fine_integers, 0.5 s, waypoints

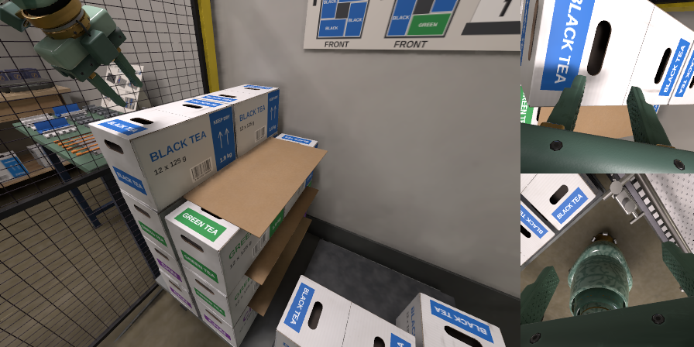R 272 -449 696, 0 1 -100, -65 -76 0, 110. L 559 412 866, 55 8 -83, 83 -16 53, 45. Base. Head 17 33. Camera 229 26 945, 80 25 -55, 29 -96 0
27187,-44922,69574,-29408,10864,59,11000,55925,41240,86610,20705,17976,7005,4494,0,0,0,2984,5802

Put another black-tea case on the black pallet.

27208,-44935,69556,-29414,10865,70,11000,59372,43260,83307,21145,17260,6982,4494,15,-3,0,2966,5772
